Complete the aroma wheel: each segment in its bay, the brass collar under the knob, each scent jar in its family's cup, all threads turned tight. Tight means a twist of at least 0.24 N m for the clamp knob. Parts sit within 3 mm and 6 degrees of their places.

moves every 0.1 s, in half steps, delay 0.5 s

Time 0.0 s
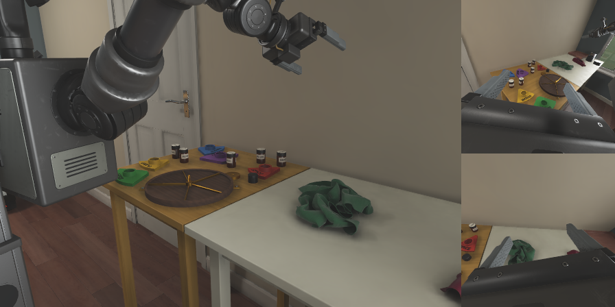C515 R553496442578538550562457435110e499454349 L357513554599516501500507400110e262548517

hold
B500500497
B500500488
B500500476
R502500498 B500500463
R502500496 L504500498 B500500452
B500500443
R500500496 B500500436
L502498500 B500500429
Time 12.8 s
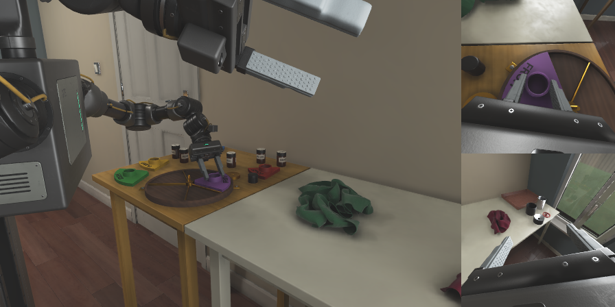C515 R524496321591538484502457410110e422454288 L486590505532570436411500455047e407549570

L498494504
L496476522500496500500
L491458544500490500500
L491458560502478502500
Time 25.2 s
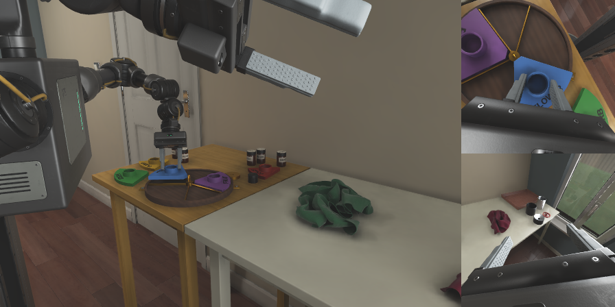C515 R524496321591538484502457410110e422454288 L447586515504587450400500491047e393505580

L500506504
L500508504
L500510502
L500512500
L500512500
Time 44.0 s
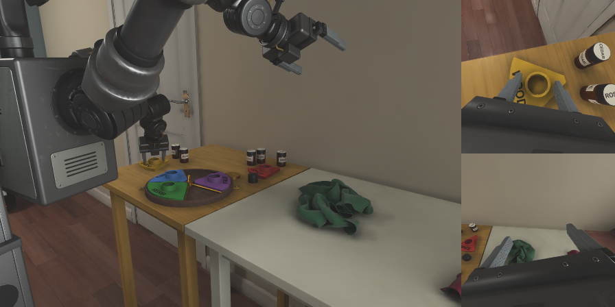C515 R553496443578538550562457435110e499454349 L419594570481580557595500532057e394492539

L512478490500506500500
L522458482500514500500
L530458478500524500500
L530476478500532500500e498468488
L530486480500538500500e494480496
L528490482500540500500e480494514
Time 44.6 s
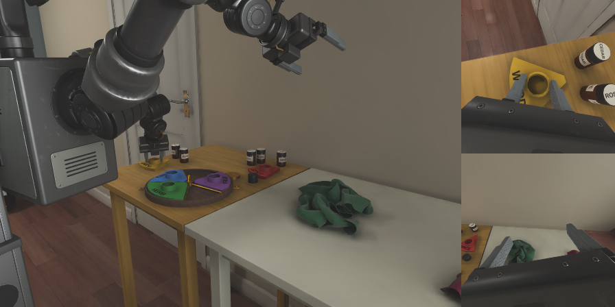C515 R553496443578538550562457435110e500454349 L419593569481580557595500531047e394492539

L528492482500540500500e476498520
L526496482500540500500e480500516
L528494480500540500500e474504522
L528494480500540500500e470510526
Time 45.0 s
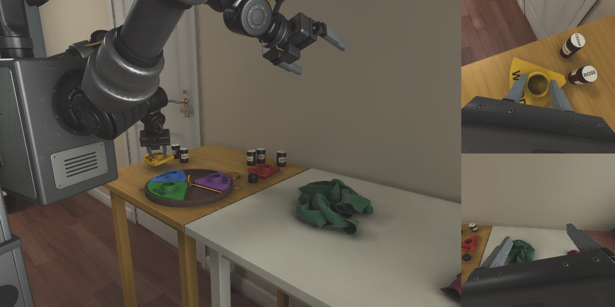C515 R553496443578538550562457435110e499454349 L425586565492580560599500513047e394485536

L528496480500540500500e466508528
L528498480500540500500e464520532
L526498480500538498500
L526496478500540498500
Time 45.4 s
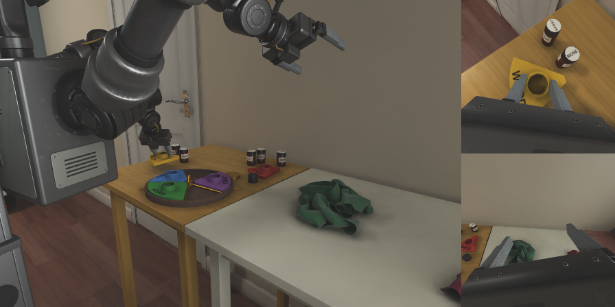C515 R553496443578538550562457435110e499454349 L431585561509580560599500484047e390484539

L526496478500540500500
L526496476500540500500
L526498476498538500500
L526496476498540500500
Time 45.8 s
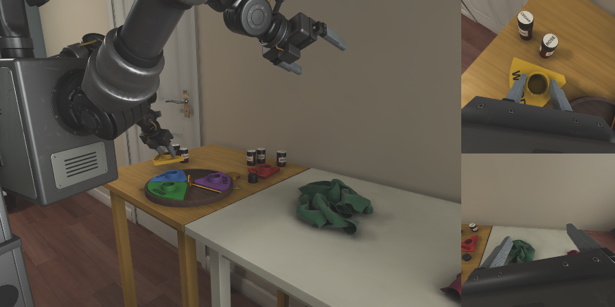C515 R553496443578538550562457435110e499454349 L437584557525580555590500457047e384487544

L526496478500540500500
L524496476500540498500
L526496476500540498500e472508514
L524496476500540500500e478504510
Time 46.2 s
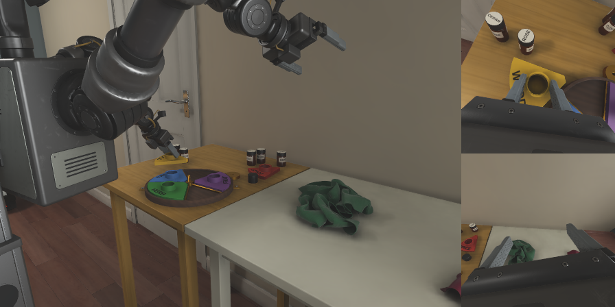C515 R553496443578538550562457435110e499454349 L443584553540580545575500434047e377488549

L524496476500540500500
L524498474498540500500
L524498476498540500500
L522496476500540500500
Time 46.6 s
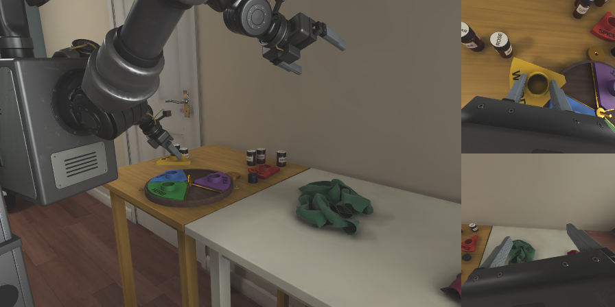C515 R553496443578538550562457435110e499454349 L448583548551580532553500415047e371490553

L522496476500540500500
L522496474500540500500
L522496474500540500500
L522496474500540498500e510500496
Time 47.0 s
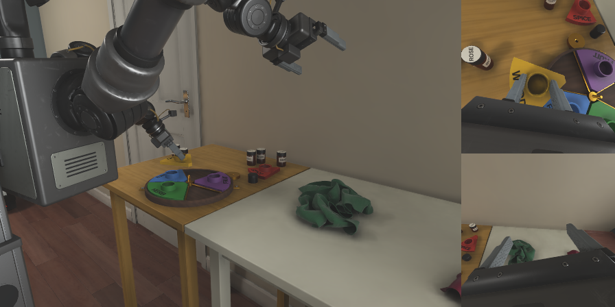C515 R553496443578538550562457435110e499454349 L454582543558580516527500404047e366492555

L520498474500538500500
L520496476500538500500
L520498476500540500500
L520498476500540500500
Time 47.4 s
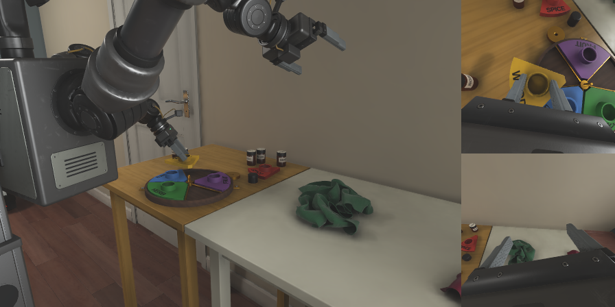C515 R553496443578538550562457435110e499454349 L458582538560580499499500400047e365494555

L520500474500538500500
L522502474500536500500
L526510470500530500500
L528514472500520500500
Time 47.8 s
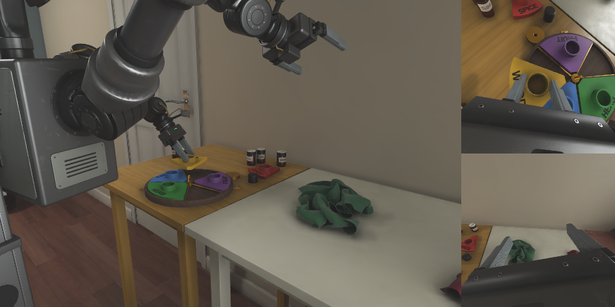C515 R553496443578538550562457435110e499454349 L463581533558580483471500404047e368494554

L518518482500510500500
L506516494
L500512500
L498506502
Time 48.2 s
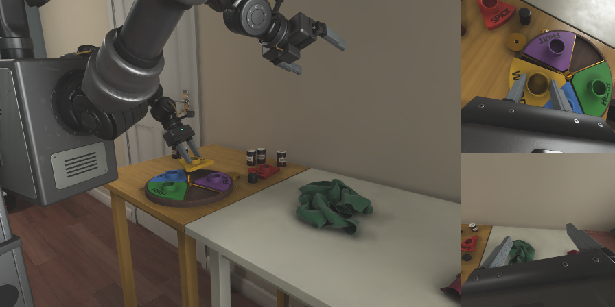C515 R553496443578538550562457435110e499454349 L467582528551580468447500415047e374495552

hold
hold
hold
hold
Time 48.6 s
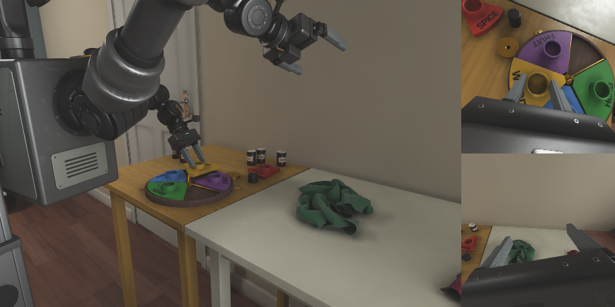C515 R553496443578538550562457435110e499454349 L471585524548580464441500419047e380498550

hold
L500502498
L500506498
L500510498
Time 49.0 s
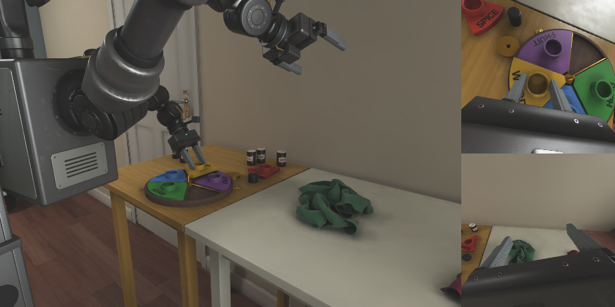C515 R553496443578538550562457435110e499454349 L471586525548580464441500419047e380499550

L500512500
L500512500498500498500
L500512500
L500510502500500500500
L500510500
L500510498
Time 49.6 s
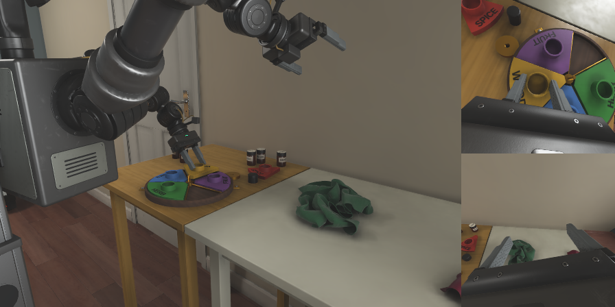C515 R553496443578538550562457435110e499454349 L471587524548580464441500419047e381500550

hold
L500502500
hold
hold
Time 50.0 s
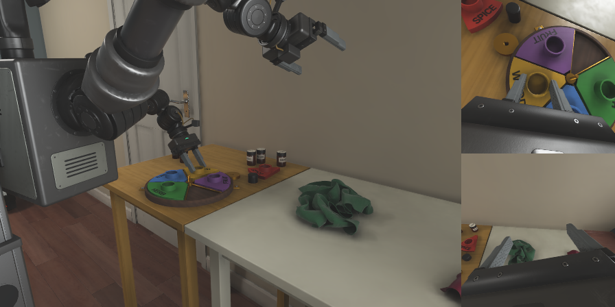C515 R553496443578538550562457435110e499454349 L471589524549579464441500419047e381502550

L500502500500500500518
hold
hold
hold
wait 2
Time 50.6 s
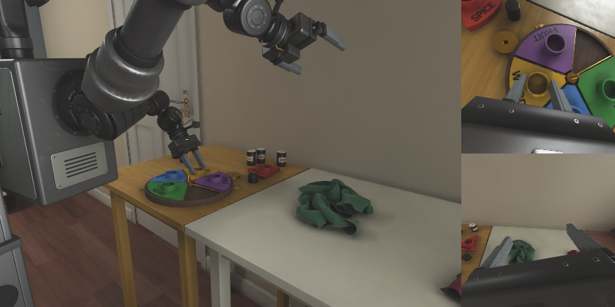C515 R553496443578538550562457435110e499454349 L471590524549580464441500419047e381503550

R500500500
R504504496502502502500
R510510488506504506500
R518518482510506510500
R524528476512508514500
R530542472516510518500
R532554474520510522500
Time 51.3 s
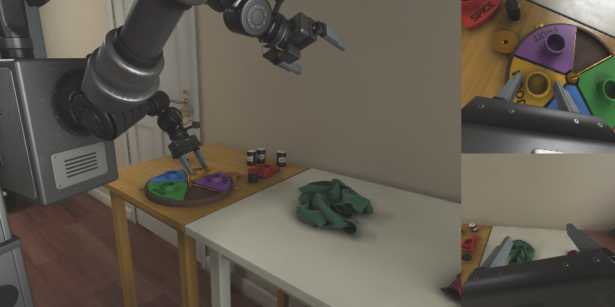C515 R553496443578538550562457435110e499454349 L471591524548580464441500419065e381503550

R534568480522512526500
R532580488522510530500
R526594502522508534500e544594489
R518602522522504536500e552604503
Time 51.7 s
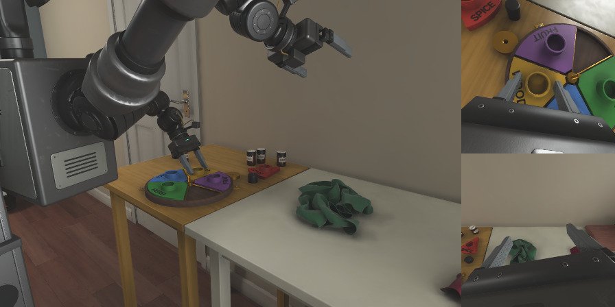C515 R556499439578540549562465430110e502460345 L471591524549580464441500419065e381503550

R507608544519502538500e558606519
R493612568517498538500e562608537
R479610590515492538500e563604557
R465600608512488534500e565594577
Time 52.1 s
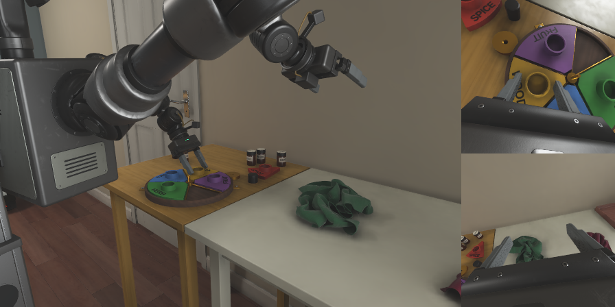C515 R563513435573547550561488422110e509476340 L471591524549580464441500419065e381503550

R450590623508484532500e561584597
R438578633502480528500e557564611 Le500500498
R426564639498476522500e552542625
R422546637496474514500e542518629
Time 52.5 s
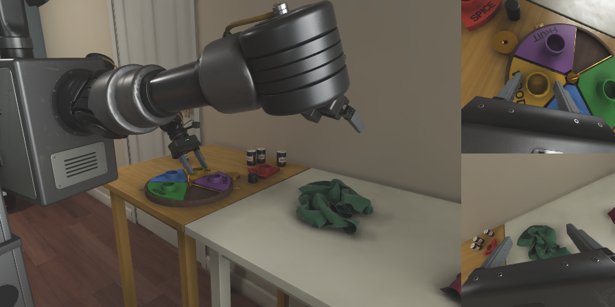C515 R565535444559557557560516421110e521498343 L471591524549580464441500419065e381503550

R418538629492474508500e532500634
R422524615488476500500e522476634
R429512601486478494500e512460628 Le500500500
R439504587486480490500e502450618
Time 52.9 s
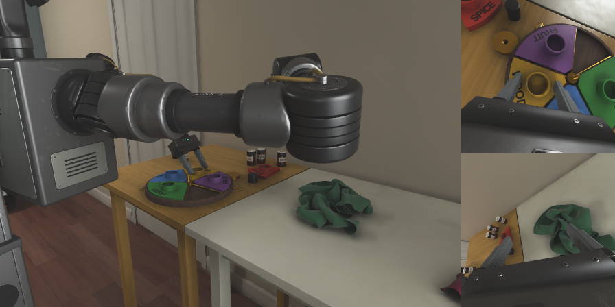C515 R555555468538566565562534429110e533516362 L471591524548580464441500419065e381503550

R451498573486482486500e495444610
R465492560486484484500e487436594
R475488550486488480500e481432584
R487484540488492480500e477436572
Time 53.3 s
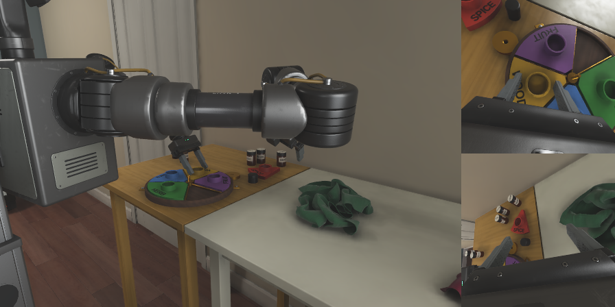C515 R540563495522571567572535439110e541516389 L471591524548580464441500419065e381503550

R494482532490494482500e477442556
R500482522492496484500e477448544
R504484516492496484500e480456536
R504486510494498488500e486470522
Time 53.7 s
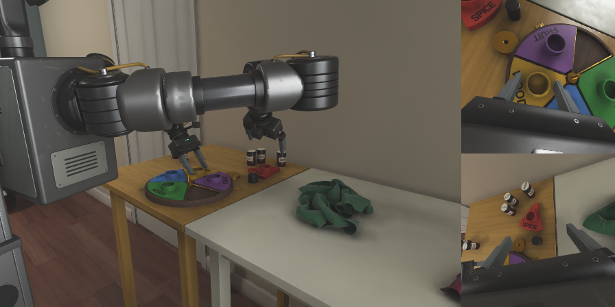C515 R529563511520576562582522447110e540505412 L471591524549580464441500419065e381503550

R502490506e490482514
R500496502500500498500
R500500500500500498500
R500500500
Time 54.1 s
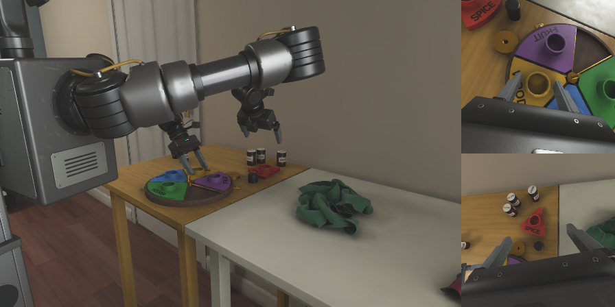C515 R527559518528577558586507450110e535492425 L471591524548580464441500419065e381503550

hold
hold
R502520516500506500460 L484474510500498500500
R504540534500512500460 L466446520500494500500e460454513
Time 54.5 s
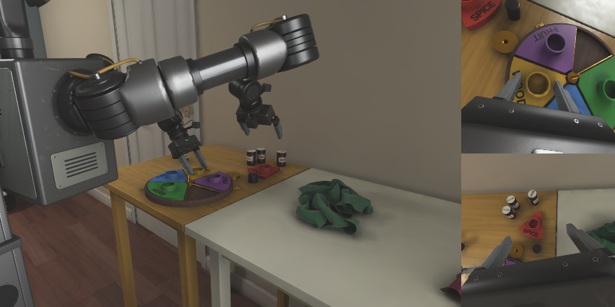C515 R528557520531577556587500451110e533488428 L471591524548580464441500419065e381503550

R501560550500520500460 L446434535500484498500e430444523
R501568558500528500468 L429440543498472498500e410448527
R503576558500530500500 L419448547498464498500
R505574556500530500500 L417454549498460498500
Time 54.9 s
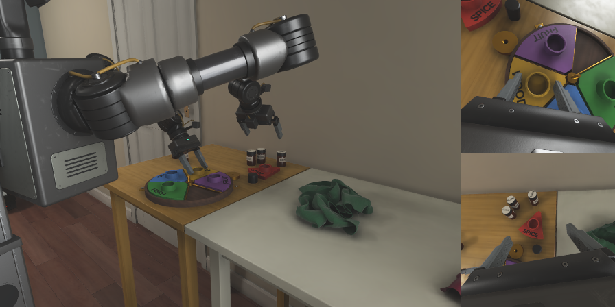C515 R528557520532577556587500451110e533488428 L471591524548580464441500419065e381503550

R507564542500522498500 L417458547500460498500
R508552528502512498500 L415458547500460498500
R506534514502506500500 L413460549500460500500e400468501
R502520504 L413460549500460500500e406466493
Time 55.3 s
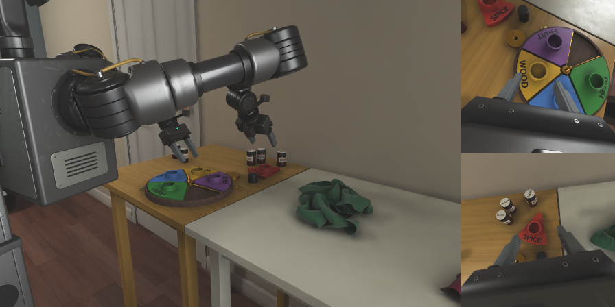C515 R529568529539577551580500439068e528493442 L461579530553579470451500413065e368493554

R498510500 L415460547500462498500e402482493
R500506498 L415460549500462498500e398500493
R500502500 L413460551500460498500e404494485
L413462551500460500500
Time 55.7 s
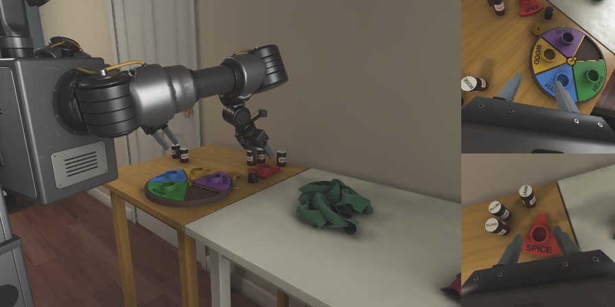C515 R530582538546577544569500428065e521502456 L443570541561578486477500403065e346486558

L413460549500460500500
L413460549500462500500
L425466541500474500500
R500500500 L440474533500486500500e436516481
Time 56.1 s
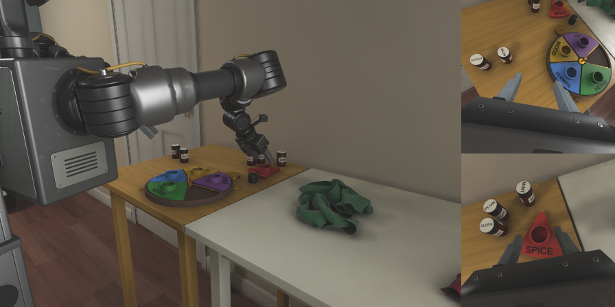C515 R530585538547577544568500427065e521505457 L425562551564577504506500400065e324483557

L466484520500494500500
hold
hold
hold
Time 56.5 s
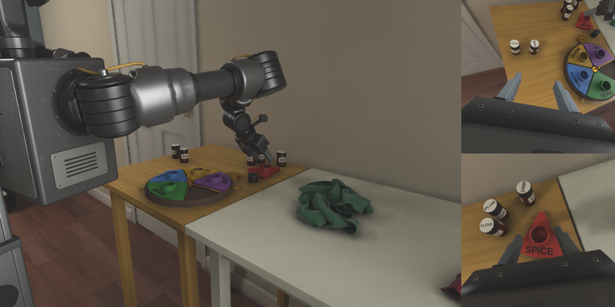C515 R530585539547577544568500427065e521505457 L407553561561577521533500406065e306480551

hold
R502512504
R506524506
R508534508
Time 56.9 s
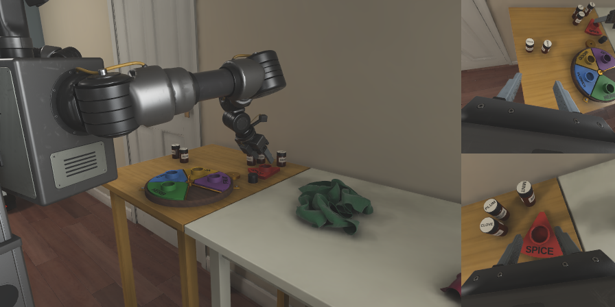C515 R530585539547577544568500427065e521505457 L399550565560576525540499408065e297483549

R510532508
R508526506
R504518504
R500508502
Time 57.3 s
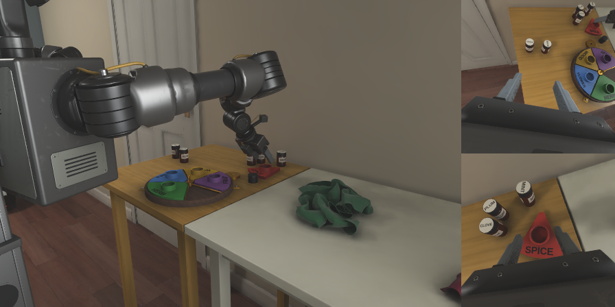C515 R531586539547577544568500427065e521505457 L399550565559576525540500408065e298482549

R500502500
hold
R500500500500500500477
R500500500
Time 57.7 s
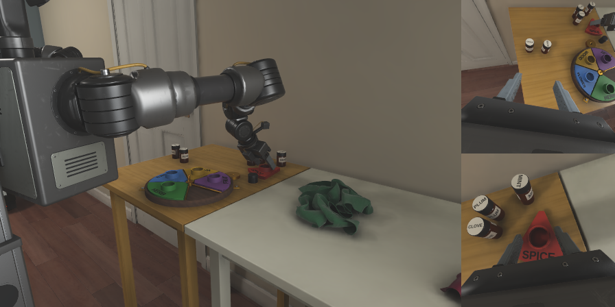C515 R532592540547577544568500427065e520510459 L399550565559576525540500408065e298482549

hold
hold
hold
hold
hold
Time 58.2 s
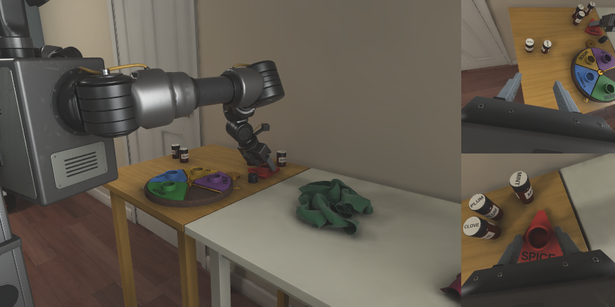C515 R533594541547577544568500427065e520511459 L399550565559576525540500408065e298482549

hold
R496470496
R492440492500498500500e504456492
R478424480500486500500e516440470
R464432468500474500500
R456450463500466500500
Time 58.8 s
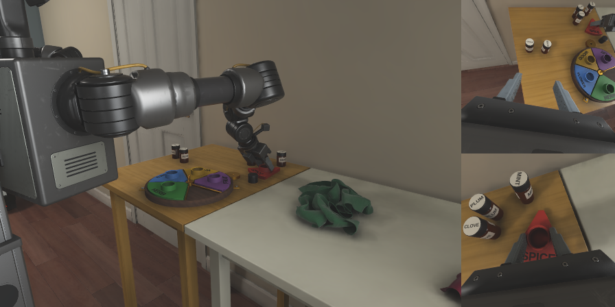C515 R533594541547577544568500427046e520511459 L399550565559576525540500408065e298482549

R456474463500462500500
R453490461500460500500
R451498459500460500500
R451500459500460500500
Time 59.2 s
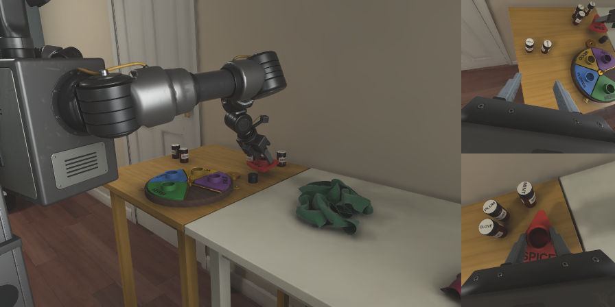C515 R531584539545577546571500429046e522504456 L399550565559576525540500408065e298482549

R451502459500460500500
R451502459500460502500
R451504457500460502500e521506446
R453502457500460500500
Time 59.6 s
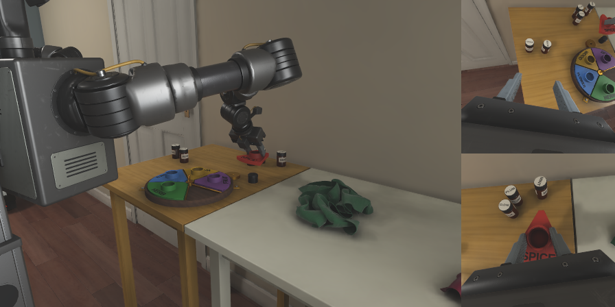C515 R521577531532576556587500450046e529498444 L399550565559576525539500408065e298482549

R451502457500460500500
R451502457500462502500
R451504457500462502500
R453504457500462500500
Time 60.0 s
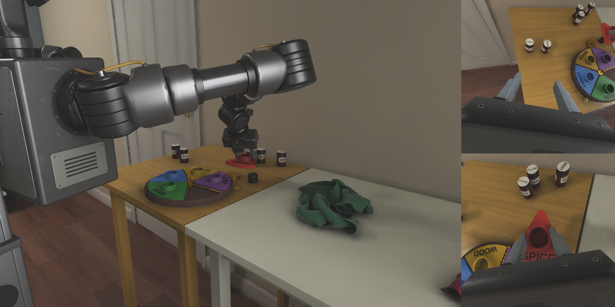C515 R511577523516576563597500476046e534500432 L399550565559576525539500408065e298482549

R453504457500462500500
R451502455498460500500
R451502453498460500500
R453502455500460500500e504500474
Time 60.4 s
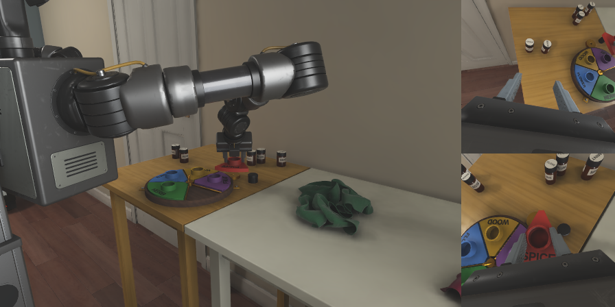C515 R501578514497576565600500504046e538502422 L399550565559576525539500408065e298482549

R451504453500460502500e502500480
R451506453500462500500
R451510451500464500500
R455518453500474500500
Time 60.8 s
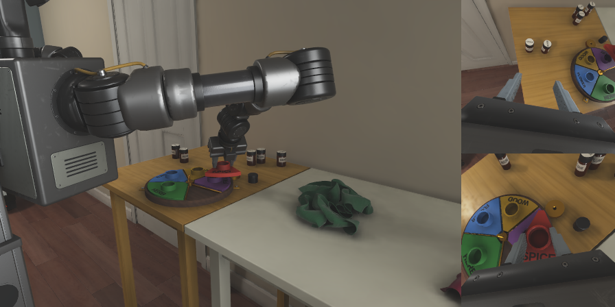C515 R491579505480577561595500531046e539504415 L399550565559576525539500408065e298482549

R461524461500484502500
R476524476
R492520492
R500512498498500500500
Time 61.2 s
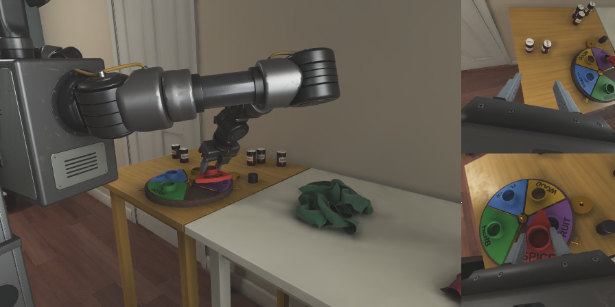C515 R481580495464577553582500557046e540505410 L399550565559576525540500408065e298482549

R500506500
R500502500
hold
hold
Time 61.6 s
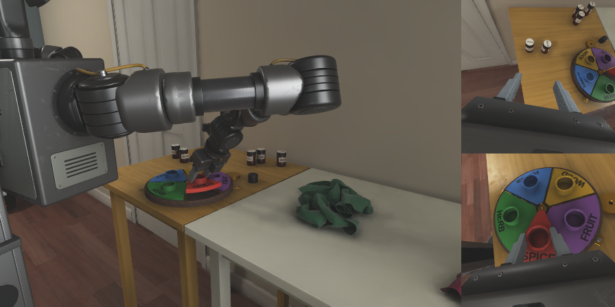C515 R473584488456576548574500567046e540509409 L399550565559576525540500408065e298482549

R500500500
R500504502
R498508502
R498510500
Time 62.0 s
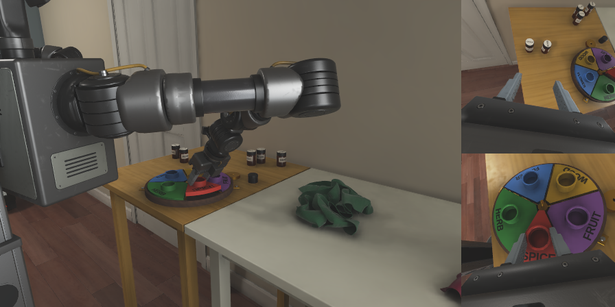C515 R473586487456577547574501567046e540510410 L399550565559576525540500408065e298482549

R498512500502500498500
R500512500
R500510500500500500500
R500512500
R500512500
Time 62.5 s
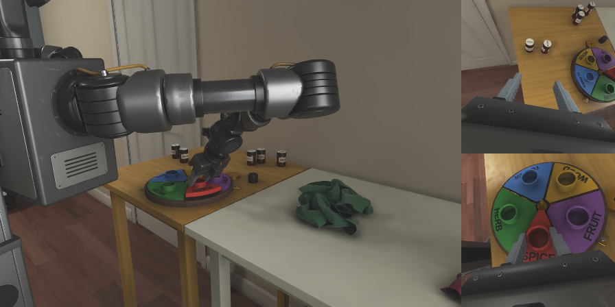C515 R473587488457577547574501567046e540510410 L399550565559576525540500408065e298482549

hold
hold
R500502500500500500519
hold
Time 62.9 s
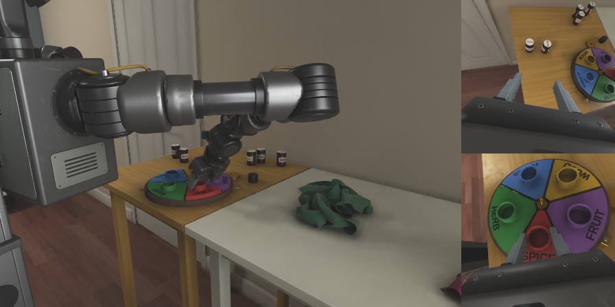C515 R473589488457577548574500567046e540512411 L399550565559576525540500408065e298482549

hold
hold
hold
hold
R502496500500502500500
